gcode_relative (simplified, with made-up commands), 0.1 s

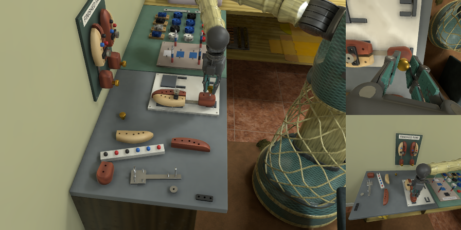R 493 -433 115, 0 0 -100, -34 94 0, 25. Base. Camera 1351 99 953, -53 -46 -71, -66 75 2

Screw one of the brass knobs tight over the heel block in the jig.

G91 G1 X-0.2 Y-0.5 Z-3.5 A0.0 B0.0 C0.0 S0.1
